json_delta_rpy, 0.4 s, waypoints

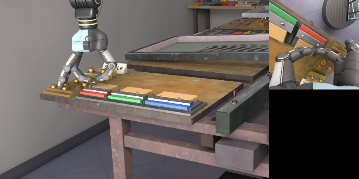R 480 139 51, 1 0 -100, -95 31 -1, 9, tips 0 -18 158, 30 105 171, 0 14 160, -30 106 170. Base. Camera 295 -1281 431, 21 94 -28, 97 -24 -6

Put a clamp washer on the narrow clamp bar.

{"arm": {"position": {"x": -8.7, "y": -2.0, "z": -2.0}, "grip": 0.00, "thumb": {"thumb_x": 0.0, "thumb_y": 3.1, "thumb_z": -1.7}, "index": {"index_x": 0.0, "index_y": -0.4, "index_z": 0.2}, "middle": {"middle_x": 0.0, "middle_y": -4.8, "middle_z": -3.0}, "ring": {"ring_x": 0.0, "ring_y": -0.2, "ring_z": 0.1}}, "base": {"forward": 0.1, "left": 0.0, "turn_left": 0.0}}
